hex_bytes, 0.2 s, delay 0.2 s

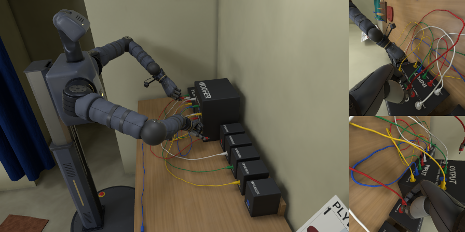R 94 830 1100, 72 69 -10, -6 20 98, 0, tips 14 36 125, 16 58 126, 6 45 63, -10 43 56, -22 42 51. L -20 702 1324, 68 69 24, -14 -20 97, 0, tips 14 -36 124, 16 -58 125, 7 -45 63, -10 -43 56, -22 -42 51. Base. Camera 915, -4 53 85, 100 7 0

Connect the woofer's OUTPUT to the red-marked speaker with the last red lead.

800800806800800800FFF7FD7B58227F885982A80080080080080080080080080080080080080080280AFFF80084D8197F97BC81B800800800800800800800800800800800800
